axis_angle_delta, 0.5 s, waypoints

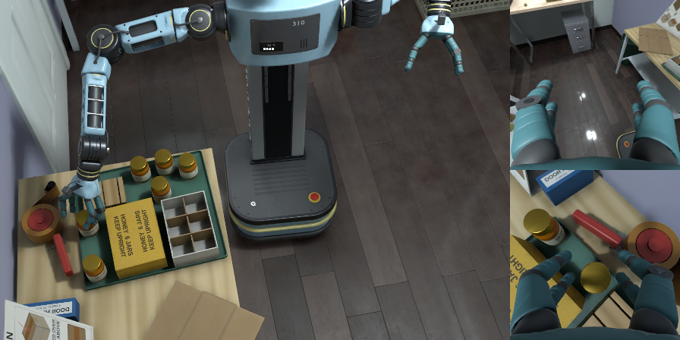R 496 -633 882, 46 -34 -82, -59 -81 0, 63, tips 19 -39 131, 19 40 131, -19 40 131, -19 -39 131. L 330 367 1185, 80 -18 -57, -25 -97 -4, 112, tips 19 66 131, 19 -66 131, -19 -66 131, -19 66 131. Base. Camera 1488 -185 2547, -55 3 -84, 10 99 -3

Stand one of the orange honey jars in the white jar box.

right position: 0.0 0.0 -1.1; gripper: 5.8; thumb: 0.0 0.6 0.0; index: 0.0 -0.6 0.0; middle: 0.0 -0.6 0.0; ring: 0.0 0.6 0.0
left position: 0.0 0.0 0.0
base: 0.0 0.0 0.0
